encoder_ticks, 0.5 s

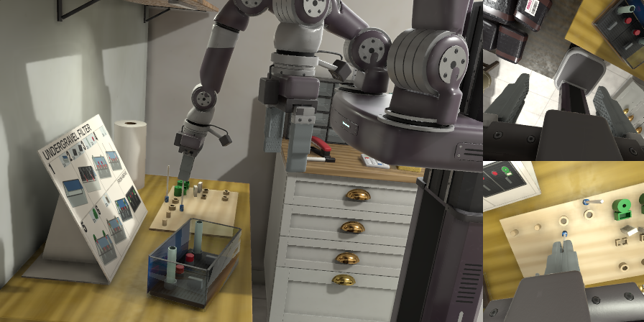R joints 4 56 18 91 -7 4 9, 495 -221 112, 17 -2 -98, -11 -99 0, 3. L joints 25 -1 29 122 0 31 -10, 302 301 334, -1 0 -100, 25 -97 0, 94. Torso joints 779. Base. Camera 398 1010 519, -4 -96 -28, -100 2 9
2094,2691,2252,3087,1973,2095,2151,3,2333,2034,2372,3439,2050,2399,1929,94,779,0,0,2048

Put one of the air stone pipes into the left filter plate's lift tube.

2053,2584,2256,3147,1936,2136,2238,0,2334,2035,2373,3438,2050,2399,1928,94,779,0,0,2048
